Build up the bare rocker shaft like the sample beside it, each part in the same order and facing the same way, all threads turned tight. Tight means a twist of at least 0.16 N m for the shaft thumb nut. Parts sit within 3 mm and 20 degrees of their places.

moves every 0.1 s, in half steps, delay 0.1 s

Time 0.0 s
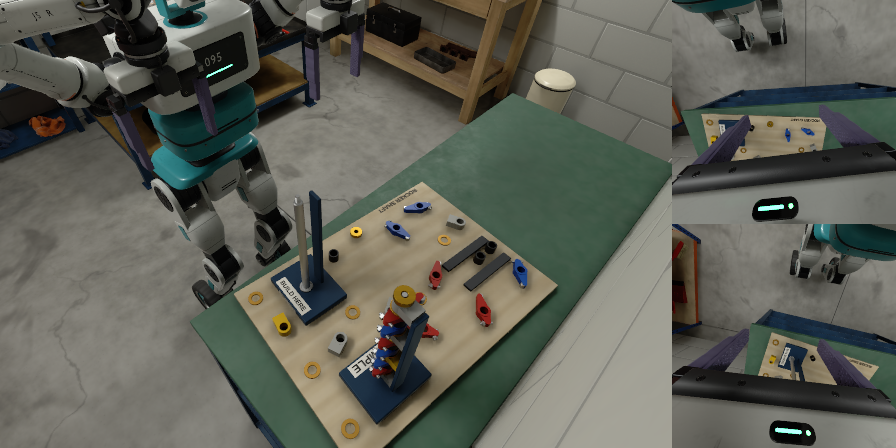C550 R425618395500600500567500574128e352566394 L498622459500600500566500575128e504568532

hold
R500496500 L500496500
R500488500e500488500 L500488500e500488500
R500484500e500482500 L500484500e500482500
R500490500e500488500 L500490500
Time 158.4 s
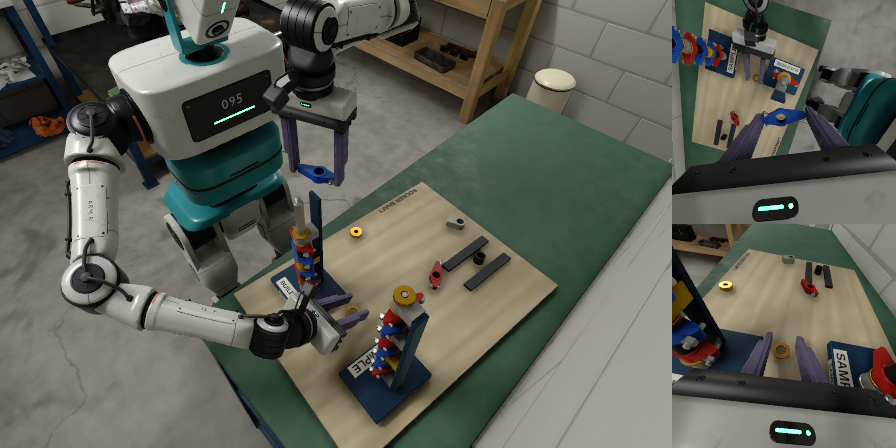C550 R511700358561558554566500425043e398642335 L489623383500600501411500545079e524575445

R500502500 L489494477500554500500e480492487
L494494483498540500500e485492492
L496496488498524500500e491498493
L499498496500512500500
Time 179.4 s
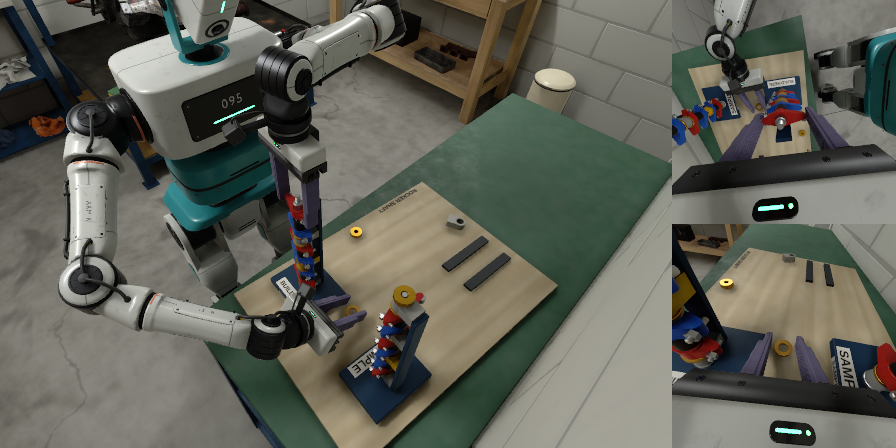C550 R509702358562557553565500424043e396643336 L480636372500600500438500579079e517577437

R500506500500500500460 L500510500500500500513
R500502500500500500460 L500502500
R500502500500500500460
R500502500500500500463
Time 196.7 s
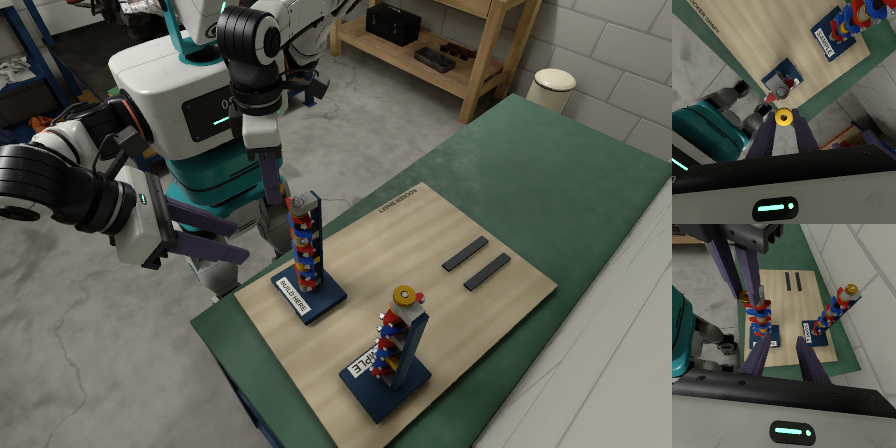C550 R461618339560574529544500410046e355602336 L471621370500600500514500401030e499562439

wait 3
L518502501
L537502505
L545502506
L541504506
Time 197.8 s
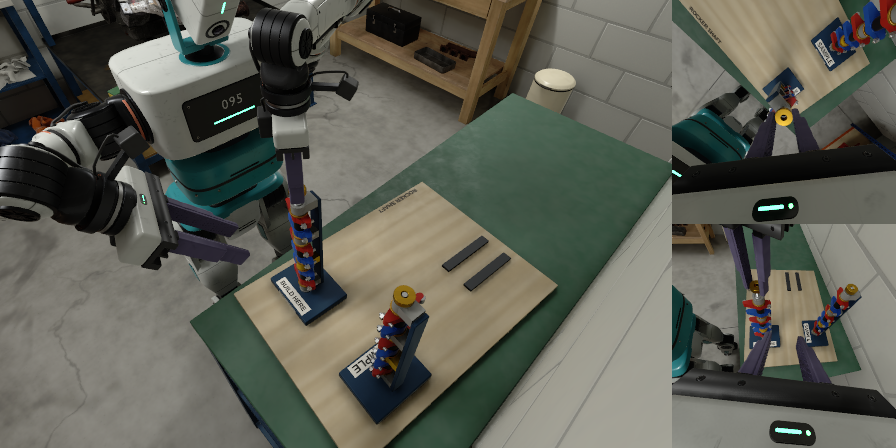C550 R461618339560574529544500410046e355602336 L481622371500600500514500401030e504562441

L500510500
L500508500
L500506500
L500502500
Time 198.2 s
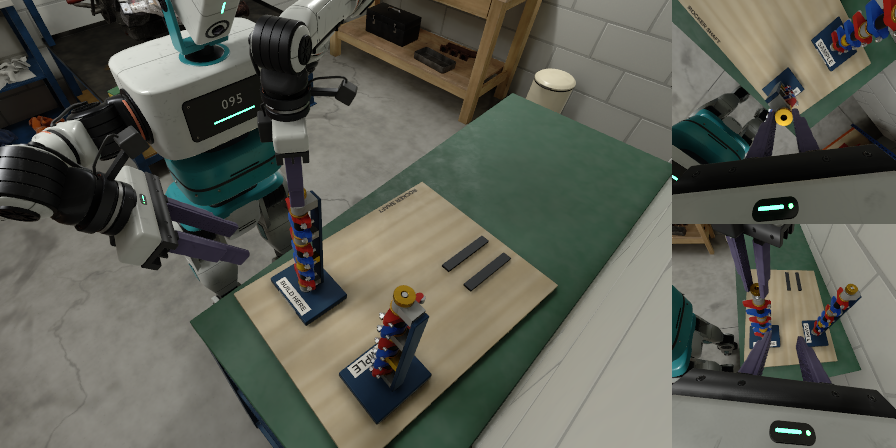C550 R461618339560574529544500410046e355602336 L481624371500600500514500401030e505563441

hold
hold
L498504500
L498506500500508500500
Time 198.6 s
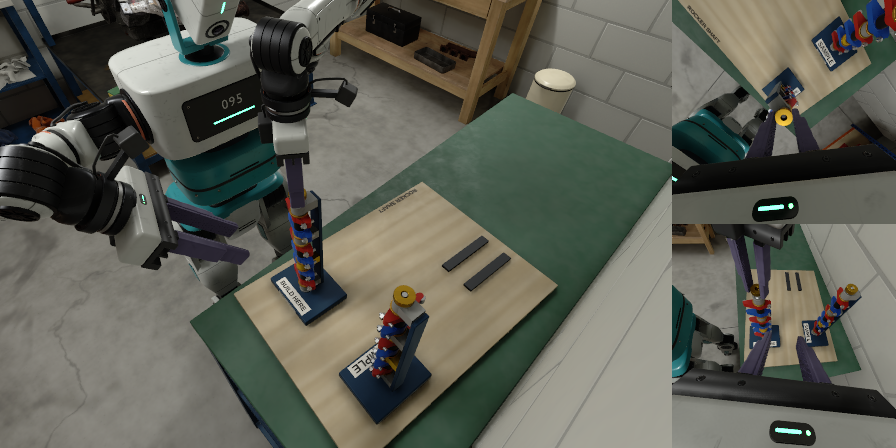C550 R461618339560574529544500410046e355602336 L481625371500600500514500401030e505563441

L500504500500548500500e508506497
L500504500500592502500
L500504500500612502500
L500504500500618500500
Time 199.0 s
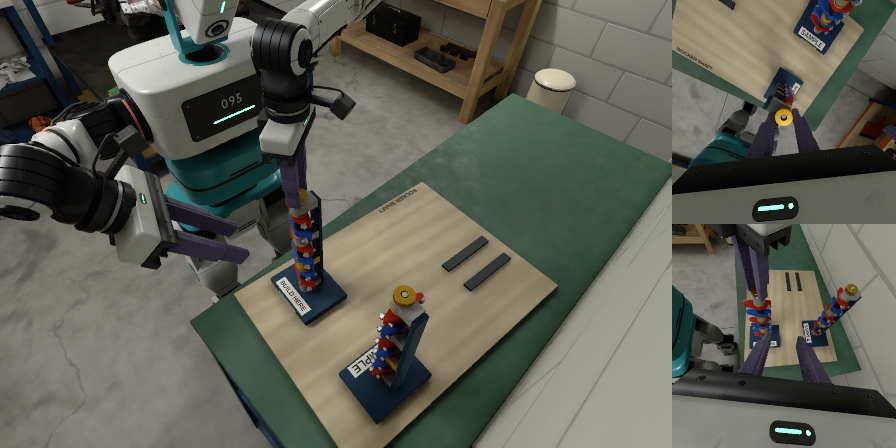C550 R461618340560574529544500410046e355602336 L481625371500600500469500405030e507564441

L500504500500618500500
L500504500500618500500
L500504500500618500500e515522492
L500504500500618502500
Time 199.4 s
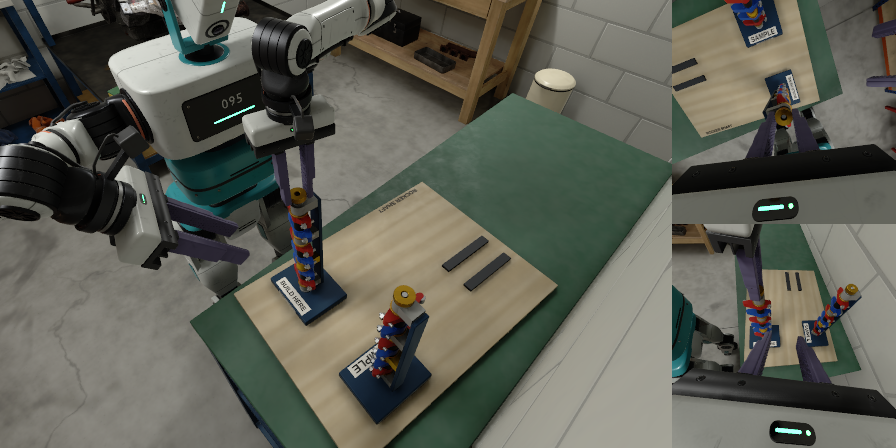C550 R461618339560574529544500410046e355602336 L481625371500600500407500463030e512570438

L500504500500618502500
L500504500500618500500
L500504500500618500500
L500504500500618500500
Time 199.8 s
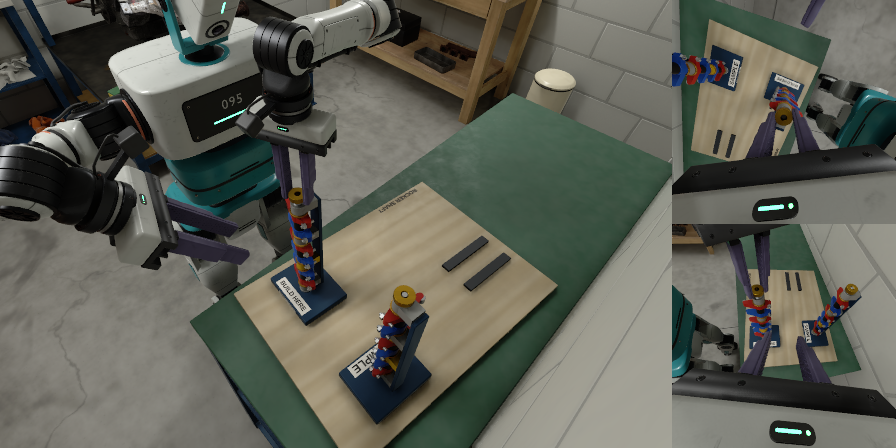C550 R461618339560574529544500410046e355602336 L481625371500600500412500548030e514575436

L498504500500616500500e507518491
L498504500502616500500e500502498
L498504500502618500500
L498504500500618500500e500500498
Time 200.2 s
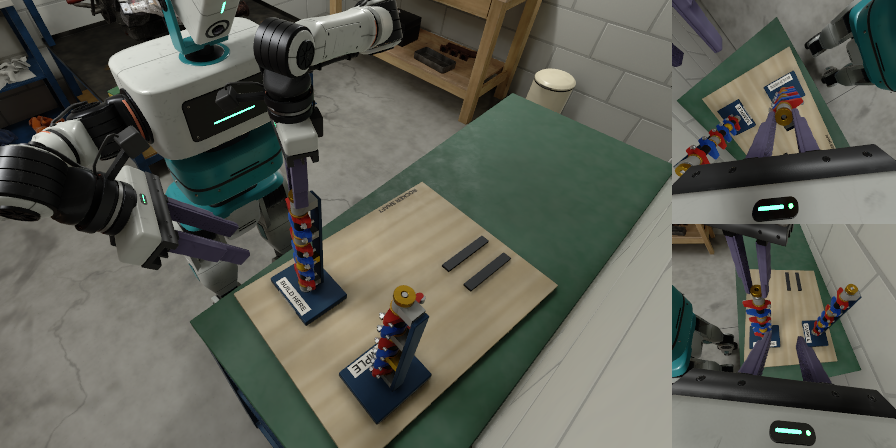C550 R461618339560574529544500410046e355602336 L481626371500600500479500598030e516578435

L498504500500618500500e498498500
L500502500500618500500
L500502500500618500500e500502498
L500502500500618500500
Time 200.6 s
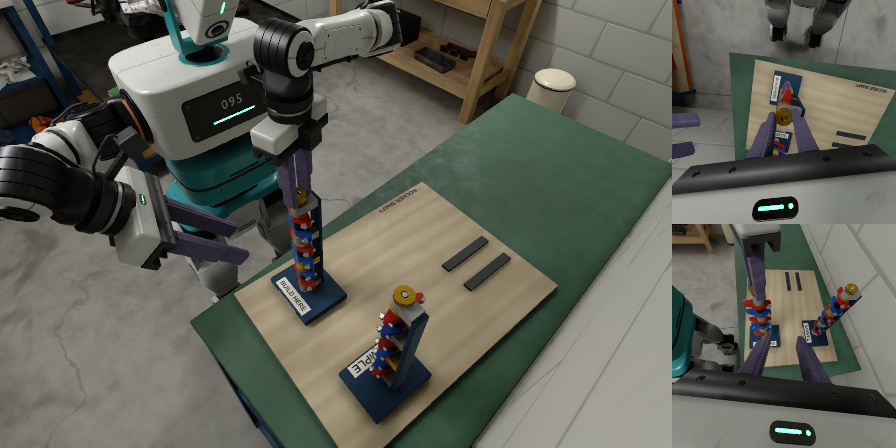C550 R461618339560574529544500410046e355602336 L481626371500600500562500578029e516579434

L500502498500616500500e498496500
L500502498500608500512
L500502500500568500500e500500500
L500502500500526500500
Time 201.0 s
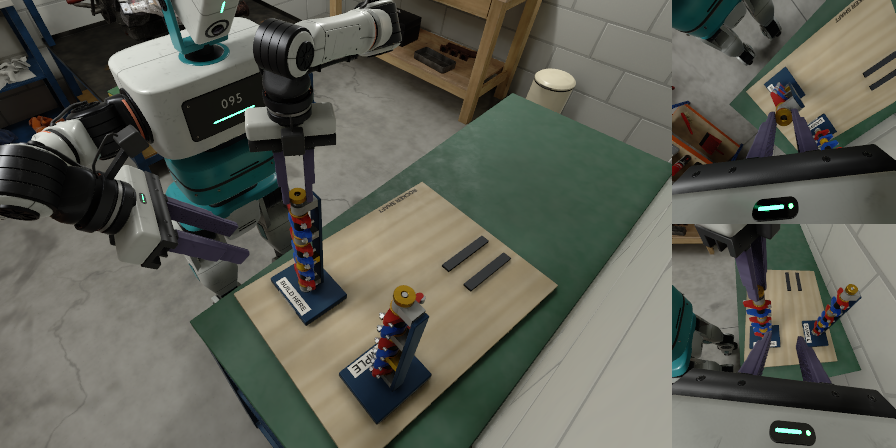C550 R461618340560574529544500410046e355602336 L481626371500600500600500509029e516579434

hold
hold
hold
L500500500500452500500
L500500500500406500500
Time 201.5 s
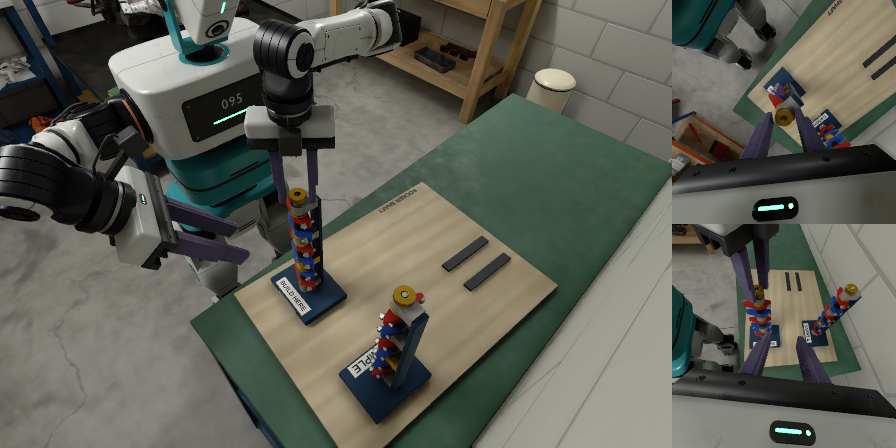C550 R461618339560574529544500410046e355602336 L481626371500600500600500504041e516579434

L500500500500388500500e491478511
L500500502500388500500
L500500502500388500500
L500500500500388500500
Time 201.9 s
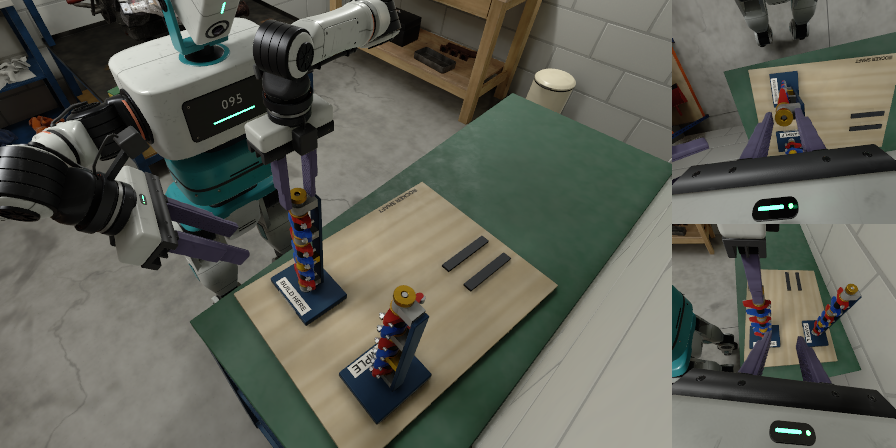C550 R461618339560574529544500410046e355602336 L481626371500600500569500572041e514575436

L500500500500388500500e488474512
L500500500500388500500
L498500500500388500500
L498500500500388500500e484476512
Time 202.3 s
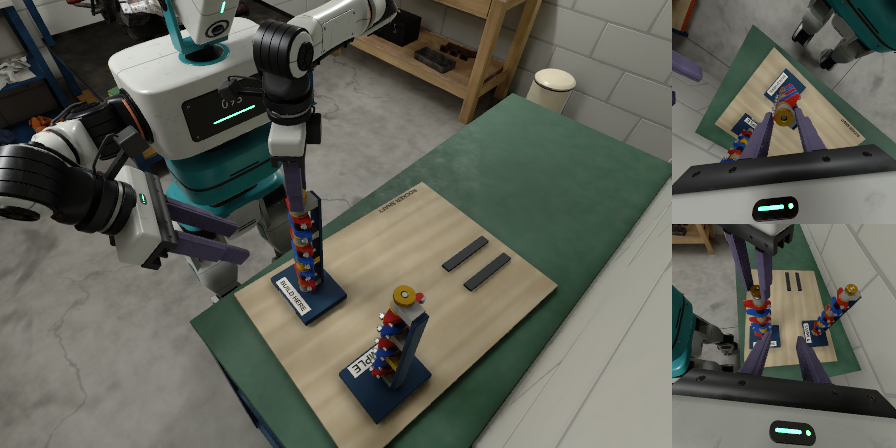C550 R461618339560574529544500410046e355602336 L481626371500600500492500600041e512570438

L500500500500388500500
L500500500500388500500
L500500500500386500500e478476513
L500500500498388500500
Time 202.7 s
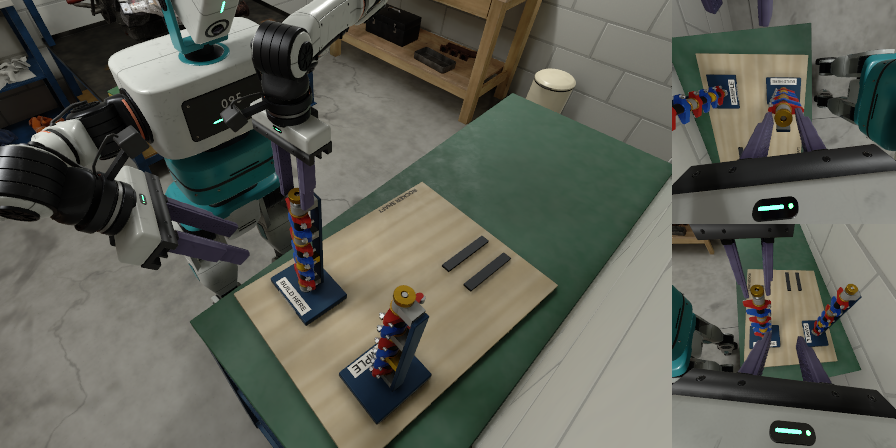C550 R461618339560574529544500410046e355602336 L481626371500600501420500560041e508565440

L498500500500388500500
L500500500500388500500
L500500498500388500500e467476511
L500500500500388500500
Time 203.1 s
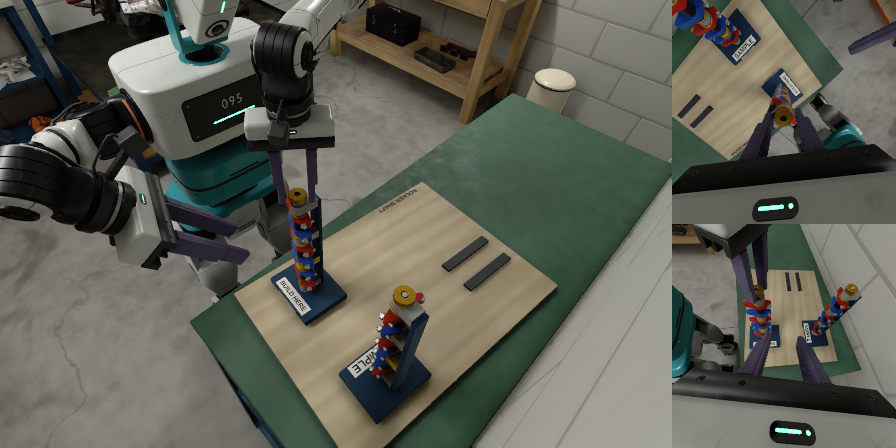C550 R461618339560574529544500410046e355602336 L481626371500600500402500480041e503560443

L500498500500388498500
L500500500500388498500
L500500500500388500500e484492502
L500500500500388500500e500500498
